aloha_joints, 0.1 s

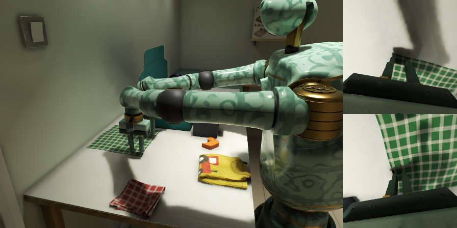R joints 89 18 -77 66 110 -113 -8, 624 -125 807, -1 -1 -100, 100 2 -1, 12. L joints 102 2 -104 52 -110 93 111, 625 30 805, -1 -1 -100, 100 0 -1, 29. Torso joints 210. Base. Camera 284 767 1266, 24 -90 -37, -97 -26 0
[1.788, 0.043, -1.814, 0.914, -1.917, 1.628, 1.945, 0.26, 1.555, 0.314, -1.336, 1.154, 1.925, -1.976, -0.133, 0.11, 0.210, 0.000, 0.000, 0.000]

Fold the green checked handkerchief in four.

[1.781, 0.039, -1.815, 0.902, -1.920, 1.620, 1.943, 0.26, 1.550, 0.312, -1.336, 1.149, 1.908, -1.966, -0.142, 0.11, 0.210, 0.000, 0.000, -0.001]
